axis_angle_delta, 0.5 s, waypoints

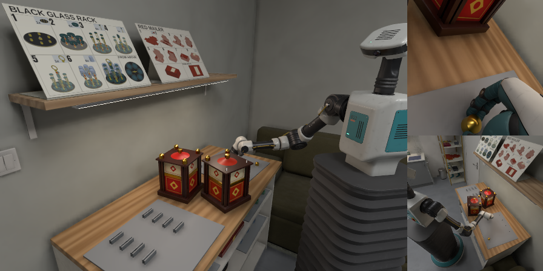R 444 -529 24, -1 0 -100, 99 -16 0, 19, tips 15 30 124, 23 64 125, 6 64 125, -10 40 60, -21 40 54. Base. Camera 775 729 724, -15 -93 -33, -99 15 0

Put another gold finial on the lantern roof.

position: 0.3 -0.3 4.8; rotation: 0.94 -0.34 -0.07 0.4; gripper: 1.7; thumb: 0.0 0.2 0.0; index: 0.0 -0.1 0.0; middle: 0.0 -0.1 0.0; ring: 0.0 0.1 0.1; little: 0.0 0.0 0.1
base: 0.0 0.0 0.0
